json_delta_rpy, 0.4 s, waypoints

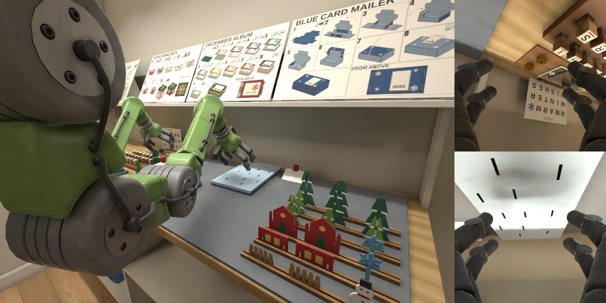R 646 -3 94, 57 0 -82, 0 100 0, 84, tips 18 -50 147, 18 50 147, -18 50 147, -18 -50 147. L 609 424 115, 59 25 -77, -52 84 -12, 85, tips 18 50 147, 18 -51 146, -18 -51 146, -18 51 146. Base. Camera 35 -446 348, 75 61 -27, 62 -78 -5

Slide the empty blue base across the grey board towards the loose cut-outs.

{"right": {"position": {"x": 144.0, "y": -0.4, "z": -7.6}, "rotation": {"roll": -0.6, "pitch": -15.0, "yaw": 2.2}, "thumb": {"thumb_x": 0.0, "thumb_y": -0.1, "thumb_z": 0.0}, "index": {"index_x": 0.0, "index_y": 0.7, "index_z": 0.0}, "middle": {"middle_x": 0.0, "middle_y": 0.7, "middle_z": 0.0}, "ring": {"ring_x": 0.0, "ring_y": -0.7, "ring_z": 0.0}}, "left": {"position": {"x": 0.0, "y": 0.0, "z": -0.1}, "rotation": {"roll": 0.0, "pitch": 0.0, "yaw": -0.1}, "thumb": {"thumb_x": -0.2, "thumb_y": -0.8, "thumb_z": -0.3}, "index": {"index_x": 0.0, "index_y": 0.1, "index_z": -0.3}, "middle": {"middle_x": 0.0, "middle_y": 0.1, "middle_z": -0.3}, "ring": {"ring_x": 0.0, "ring_y": -0.1, "ring_z": -0.3}}, "base": {"forward": 0.1, "left": 0.0, "turn_left": 0.0}}
